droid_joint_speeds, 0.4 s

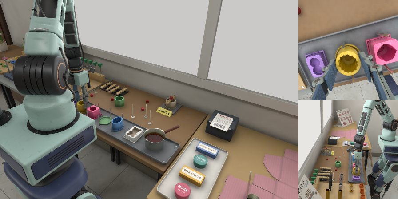R joints -36 40 7 120 -14 21 55, 331 273 55, 0 -1 -100, 0 -100 1, 52. Torso joints 421. Base. Camera -229 -519 634, 72 47 -52, 56 -83 3

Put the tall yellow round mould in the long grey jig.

[-0.03, 0.02, -0.02, 0.01, -0.01, -0.05, 0.02, 0.65, 0.000, 0.000, 0.000, 0.000]
